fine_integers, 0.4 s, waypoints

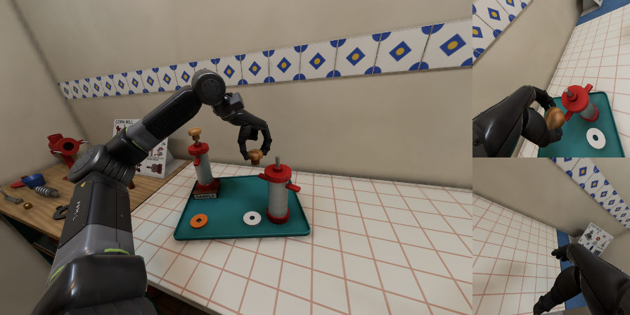R 528 -219 1139, -1 0 -100, 100 0 -1, 96, tips 15 -12 123, 21 106 124, 4 106 125, -13 107 122, -28 104 102. L 476 378 1079, 0 1 -100, -96 29 0, 40, tips 15 -17 124, 24 -73 125, 6 -73 125, -10 -41 57, -22 -41 52. Head 47 21. Camera 136 69 1304, 58 68 -45, 72 -69 -11
52835,-21900,113854,-22179,-22197,102,9600,1494,-1202,12307,2111,10564,12424,395,10632,12533,-1255,10667,12163,-2815,10435,10223,47557,37772,107862,-18702,25182,77,4035,1516,-1749,12414,2369,-7299,12518,567,-7269,12526,-951,-4102,5719,-2162,-4125,5154,8130,3692

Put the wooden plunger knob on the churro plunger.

52784,-21934,113984,-22158,-22229,68,9600,1492,-1200,12307,2112,10562,12425,393,10631,12533,-1256,10666,12164,-2815,10434,10224,49241,31854,112872,-18733,25251,-107,2595,1599,-3502,12092,2271,-6458,12415,640,-6328,12207,-1051,-4202,5619,-2110,-4062,5197,8054,3691
